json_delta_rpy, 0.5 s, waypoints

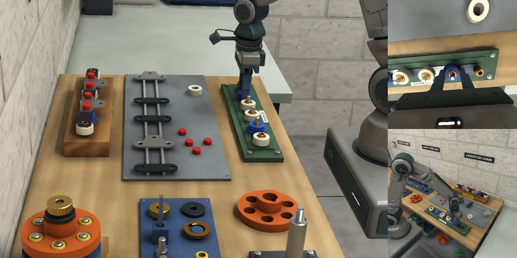R 351 -296 34, 0 0 -100, 0 -100 0, 36. Base. Camera 643 1259 698, -9 -89 -44, -100 8 5

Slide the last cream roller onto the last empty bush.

{"arm": {"position": {"x": 0.5, "y": -0.2, "z": 3.3}, "rotation": {"roll": 0.1, "pitch": -0.1, "yaw": -0.5}, "grip": 0.47}, "base": {"forward": -0.3, "left": 0.0, "turn_left": 0.0}}
